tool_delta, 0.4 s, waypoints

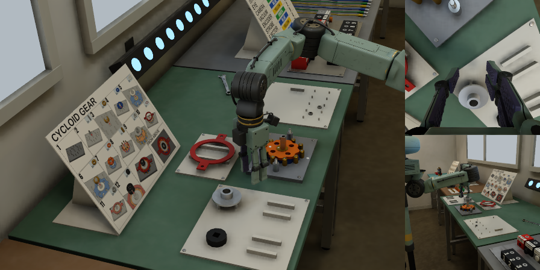R 80 846 1210, 1 100 0, 55 0 -84, 49. Base. Camera 912, -3 52 86, 100 6 0

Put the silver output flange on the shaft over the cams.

R500500512500499500500 B500500500
